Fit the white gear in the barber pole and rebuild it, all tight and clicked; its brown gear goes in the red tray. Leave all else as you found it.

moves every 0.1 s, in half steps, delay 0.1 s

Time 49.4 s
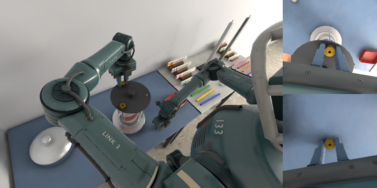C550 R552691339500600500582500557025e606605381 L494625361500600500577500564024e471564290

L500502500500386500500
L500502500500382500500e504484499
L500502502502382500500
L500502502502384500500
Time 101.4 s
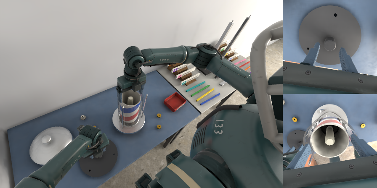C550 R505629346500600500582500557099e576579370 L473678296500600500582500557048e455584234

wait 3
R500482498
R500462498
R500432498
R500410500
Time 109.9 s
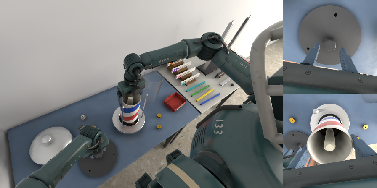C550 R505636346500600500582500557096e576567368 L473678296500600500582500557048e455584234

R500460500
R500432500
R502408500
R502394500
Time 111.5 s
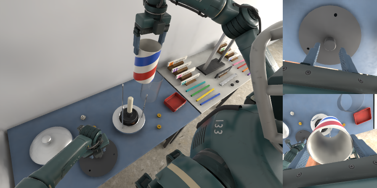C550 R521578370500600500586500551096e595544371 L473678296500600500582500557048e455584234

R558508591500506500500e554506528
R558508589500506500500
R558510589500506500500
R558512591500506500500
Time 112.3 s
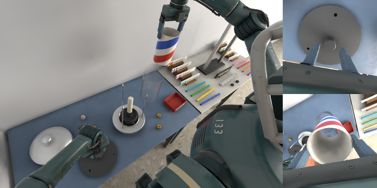C550 R547584410500600500591500542096e614551381 L473678296500600500582500557048e455584234

R547556575500508500500
R540572567500508500500
R533584554500508500500
R526594539502508500500e521534511
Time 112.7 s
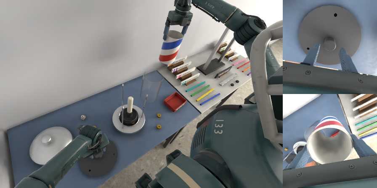C550 R557598426500600500593500537096e619559385 L473678296500600500582500557048e455584234

R519600526502508500500
R510604516500506500500
R504606509500506500500
R499606502500506500500
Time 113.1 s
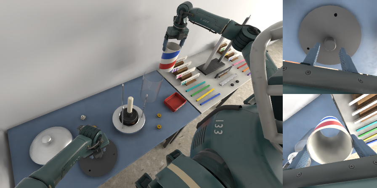C550 R561621431500600500595500532096e622568387 L473678296500600500582500557048e455584234

R498606500500506500500
R500606500500506500500
R500604500500506500500
R500586500500504500500
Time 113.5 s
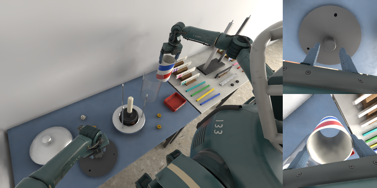C550 R561642431500600500596500528096e621577388 L473678296500600500582500557048e455584234

R500564500500504500500
R498542500
R500524500
R500508500
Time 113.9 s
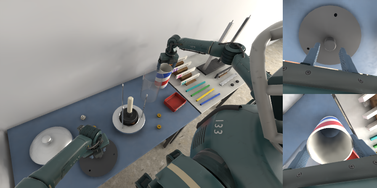C550 R561658431500600500597500525096e619585387 L473678296500600500582500557048e455584234

hold
hold
R500502500500500500514
hold
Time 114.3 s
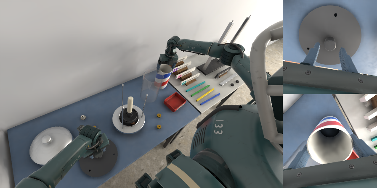C550 R561659431500600500597500525101e619585387 L473678296500600500582500557048e455584234

hold
hold
R500484500
R500458500
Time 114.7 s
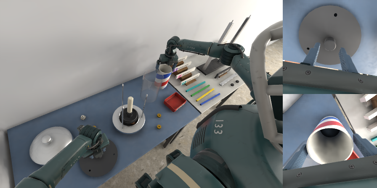C550 R561658431500600500597500525110e619584387 L473678296500600500582500557048e455584234

R496432493500498500500
R486418477500494500500
R471422457500490500460
R458436436500490500460e496460499
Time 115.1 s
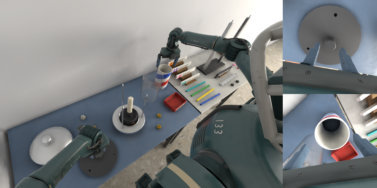C550 R557642426500600500596500529106e621576388 L473678296500600500582500557048e455584234

R451452421500490500460e491462496
R447462416500490500460e481472496
R445470414498490499460
R441474413498490500463
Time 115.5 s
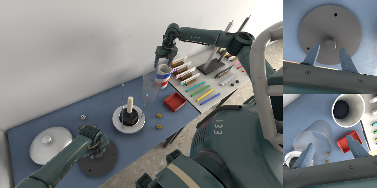C550 R546632408500600500593500537070e618570387 L473678296500600500582500557048e455584234

R442480411500490500500
R442480411500490500500
R443480413500492500500
R443480413500492500500
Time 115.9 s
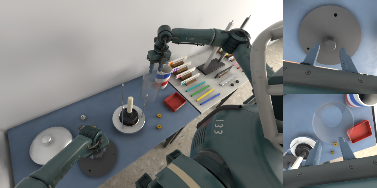C550 R533628389500600501590500543042e608567385 L473678296500600500582500557048e455584234

R442480411500490500500
R442482411498490500500
R442482411498490500500e440482471
R443482413500490500500
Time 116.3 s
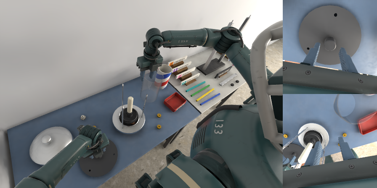C550 R520624369500600500587500550042e594564379 L473678296500600500582500557048e455584234

R444484412500492500500
R444486412500492500500
R452492425500492500500
R464500445498492500500
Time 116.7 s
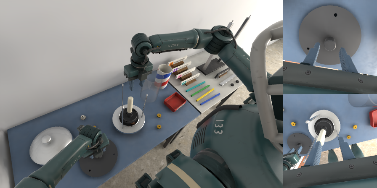C550 R508621350501600501583499555042e580562370 L473678296500600500582500557048e455584234

R478504466
R490504486500498502500
hold
R500500502500500500500
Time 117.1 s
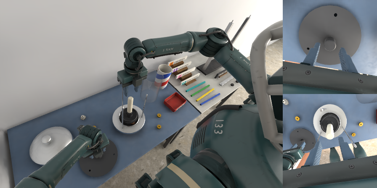C550 R505621346500600500582500557042e577563368 L473678296500600500582500557048e455584234

R500500502
hold
R500512500
R500530502
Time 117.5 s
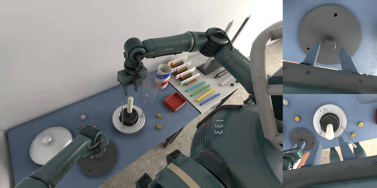C550 R505622346500600500582500557042e577563368 L473678296500600500582500557048e455584234

R499546502
R499554502
R500554500
R500550500
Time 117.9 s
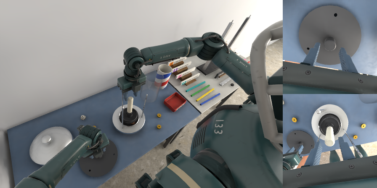C550 R505633346500600500582500557042e576569369 L473678296500600500582500557048e455584234

R500542500
R500530500
R500516500
hold
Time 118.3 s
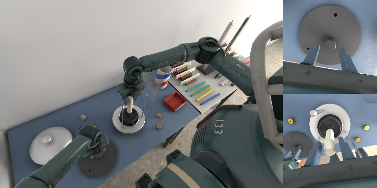C550 R505640346500600500582500557042e576572369 L473678296500600500582500557048e455584234

hold
R500500500500500500475
hold
hold
hold
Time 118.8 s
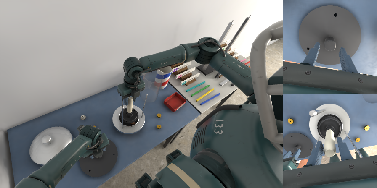C550 R505640346500600500582500557027e576573369 L473678296500600500582500557048e455584234

hold
hold
hold
R500500502500500500490
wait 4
R502490501
R502480501
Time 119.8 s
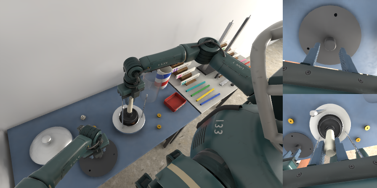C550 R505640346500600500582500557025e576572369 L473679296500600500582500557048e455584234

R502470501
R502472500 L501496504500500500504
R498468499 L501486522
R500458502 L502472545
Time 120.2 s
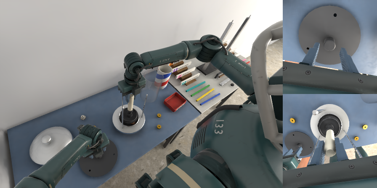C550 R505633346500600500582500557025e576569369 L473677298500600500582500557052e455584235

R516442517 L505456565
R530430532 L510448578
R540428546e546456522 L515442583
R547430551 L519442582
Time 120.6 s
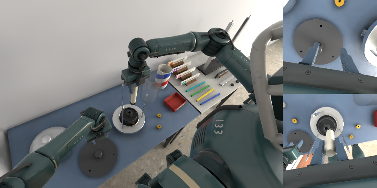C550 R511619353500600500582500557025e583561372 L475666314500600500582500557052e454581248

R550432554 L525440578
R550434556 L532440575e513468571
R553436557 L541440570
R553438559 L550440564
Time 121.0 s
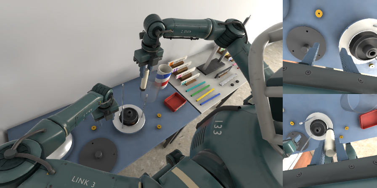C550 R522605365500600500582500557025e596556377 L482653331500600500582500557052e457575263

R551438558e551474515 L562442553
R550442554e545472510 L570446545
R541456544 L576454542
R528470530 L572466536
